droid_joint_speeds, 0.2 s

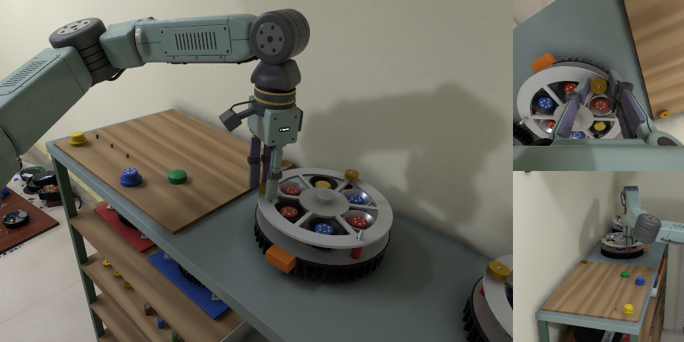R joints -37 102 75 110 73 100 130, 641 -152 98, 0 0 -100, 45 89 0, 33. Torso joints 619. Base. Camera 208 -468 433, 68 53 -50, 64 -76 7

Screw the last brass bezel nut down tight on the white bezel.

[0.00, 0.00, 0.00, 0.00, 0.00, 0.00, 0.00, 0.70, 0.000, 0.000, 0.000, 0.00]
